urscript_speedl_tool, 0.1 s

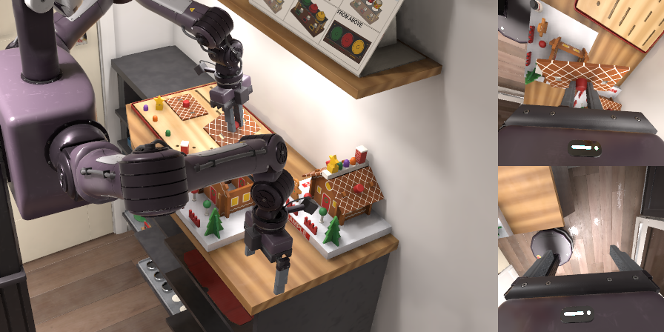R 89 977 977, 0 100 0, 48 0 -88, 110. L 20 937 1449, 16 99 -1, 61 -9 78, 20. Base. Camera 1169, 3 59 80, 100 -6 0

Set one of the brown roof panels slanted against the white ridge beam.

speedl(in_tool([0.000, 0.000, 0.000, 0.00, 0.00, 0.00]), a=5) # right
rq_move(0) # right
speedl(in_tool([-0.125, -0.082, 0.046, 0.21, 0.22, 0.61]), a=5) # left
rq_move(255) # left
set_base([0.000, 0.000, 0.00])
